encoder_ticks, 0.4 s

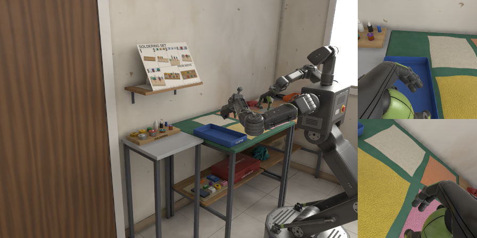R joints 110 40 -104 126 -116 80 -87, 441 -111 159, -1 0 -100, 100 -5 -1, 41, tips 15 19 124, 24 75 125, 6 74 125, -10 40 66, -22 39 60. L joints 52 70 -48 118 72 -54 73, 489 224 160, 6 -64 -77, -97 -22 11, 41, tips 15 -19 124, 24 -75 125, 7 -75 125, -10 -40 66, -21 -39 60. Torso joints 364. Base. Camera -538 1677 711, 68 -66 -31, -69 -72 0
3296,2500,859,3482,730,2955,1056,41,15,19,124,24,75,125,6,74,125,-10,40,66,-22,39,60,2643,2849,1506,3388,2866,1429,2880,41,15,-19,124,24,-75,125,7,-75,125,-10,-40,66,-21,-39,60,364,0,0,2048

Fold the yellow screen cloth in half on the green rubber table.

3298,2500,860,3483,732,2956,1056,41,15,19,124,24,75,125,6,74,125,-10,40,65,-21,39,60,2834,2710,1297,3355,2802,1355,2816,41,15,-19,124,24,-75,125,7,-75,125,-10,-40,65,-22,-39,60,363,0,0,2048
